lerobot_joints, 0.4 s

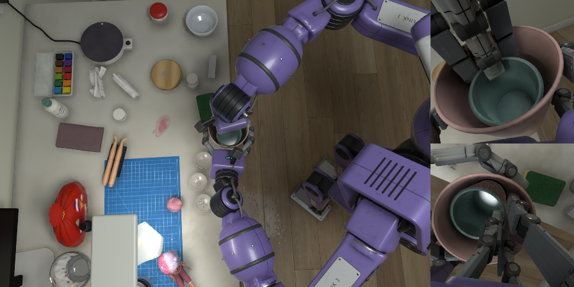R joints 126 12 -80 76 -90 88 34, 493 263 919, 6 -3 -100, 84 -53 7, 2. L joints -6 70 17 123 -59 28 -68, 486 265 887, 60 -69 -40, -78 -62 -10, 106. Torso joints 377. Camera 339 465 1919, 13 -13 -98, -73 -68 -1
{"right_j1.pos": 126.1, "right_j2.pos": 12.0, "right_j3.pos": -80.0, "right_j4.pos": 76.4, "right_j5.pos": -89.6, "right_j6.pos": 87.8, "right_j7.pos": 33.5, "right_grip.pos": 1, "left_j1.pos": -5.8, "left_j2.pos": 70.1, "left_j3.pos": 16.7, "left_j4.pos": 122.8, "left_j5.pos": -59.3, "left_j6.pos": 28.2, "left_j7.pos": -68.5, "left_grip.pos": 83, "t1.pos": 376.8}

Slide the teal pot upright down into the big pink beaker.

{"right_j1.pos": 126.1, "right_j2.pos": 12.1, "right_j3.pos": -80.0, "right_j4.pos": 76.4, "right_j5.pos": -89.6, "right_j6.pos": 87.8, "right_j7.pos": 33.5, "right_grip.pos": 10, "left_j1.pos": -5.9, "left_j2.pos": 69.9, "left_j3.pos": 16.9, "left_j4.pos": 123.0, "left_j5.pos": -59.3, "left_j6.pos": 28.2, "left_j7.pos": -68.7, "left_grip.pos": 75, "t1.pos": 376.9}
